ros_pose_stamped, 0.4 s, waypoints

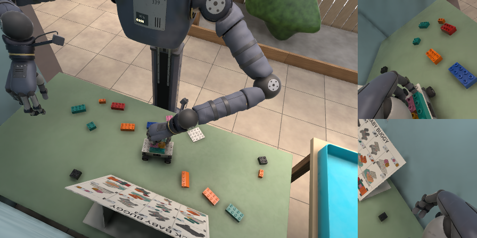R 525 -201 334, 1 0 -100, 94 35 1, 44, tips 15 17 124, 24 76 125, 6 77 125, -10 41 66, -21 39 60. L 387 129 77, 0 -1 -100, -19 98 -1, 40, tips 15 -8 124, 14 -80 125, 6 -45 63, -10 -43 56, -22 -42 51. Base. Camera 831 290 883, -58 -11 -81, -29 96 8
right_pose: {position: {x: 0.5252, y: -0.2013, z: 0.3342}, orientation: {x: 0.572, y: 0.820, z: 0.002, w: 0.004}}
right_gripper: {position: 0.0444}
right_thumb: {thumb_x: 0.0148, thumb_y: 0.0171, thumb_z: 0.1240}
right_index: {index_x: 0.0242, index_y: 0.0763, index_z: 0.1253}
right_middle: {middle_x: 0.0062, middle_y: 0.0765, middle_z: 0.1252}
right_ring: {ring_x: -0.0098, ring_y: 0.0406, ring_z: 0.0661}
right_little: {little_x: -0.0214, little_y: 0.0394, little_z: 0.0596}
left_pose: {position: {x: 0.3867, y: 0.1295, z: 0.0766}, orientation: {x: -0.095, y: 0.995, z: -0.006, w: 0.001}}
left_gripper: {position: 0.0398}
left_thumb: {thumb_x: 0.0147, thumb_y: -0.0077, thumb_z: 0.1240}
left_index: {index_x: 0.0145, index_y: -0.0803, index_z: 0.1251}
left_middle: {middle_x: 0.0063, middle_y: -0.0447, middle_z: 0.0630}
left_ring: {ring_x: -0.0103, ring_y: -0.0426, ring_z: 0.0563}
left_little: {little_x: -0.0221, little_y: -0.0421, little_z: 0.0512}
base: {forward: 0.0000, left: 0.0000, turn_left: 0.000}

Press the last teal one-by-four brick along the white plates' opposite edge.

right_pose: {position: {x: 0.5262, y: -0.2006, z: 0.3333}, orientation: {x: 0.571, y: 0.821, z: 0.002, w: 0.000}}
right_gripper: {position: 0.0452}
right_thumb: {thumb_x: 0.0148, thumb_y: 0.0172, thumb_z: 0.1240}
right_index: {index_x: 0.0242, index_y: 0.0764, index_z: 0.1253}
right_middle: {middle_x: 0.0062, middle_y: 0.0766, middle_z: 0.1251}
right_little: {little_x: -0.0212, little_y: 0.0394, little_z: 0.0597}
left_pose: {position: {x: 0.3869, y: 0.1311, z: 0.0817}, orientation: {x: -0.100, y: 0.995, z: 0.001, w: 0.000}}
left_gripper: {position: 0.0460}
left_thumb: {thumb_x: 0.0150, thumb_y: -0.0029, thumb_z: 0.1239}
left_index: {index_x: 0.0146, index_y: -0.0857, index_z: 0.1252}
left_ring: {ring_x: -0.0106, ring_y: -0.0421, ring_z: 0.0558}
left_little: {little_x: -0.0217, little_y: -0.0421, little_z: 0.0512}
base: {forward: -0.0002, left: 0.0000, turn_left: 0.000}
